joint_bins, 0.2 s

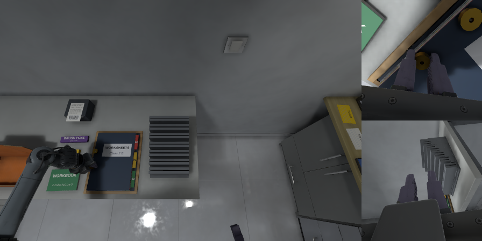R joints -44 35 -57 88 71 43 120, 108 -211 151, 97 25 -3, 0 -10 -99, 20. L joints 1 43 -10 77 -69 -44 -72, 358 449 44, 0 0 -100, 57 -82 0, 22. Torso joints 617. Base. Head 0 66. Camera 220 0 921, 41 0 -91, 0 -100 0

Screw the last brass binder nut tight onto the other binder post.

128 128 128 128 128 128 128 54 134 140 106 130 134 141 57 0 128 128 128 128 128 128
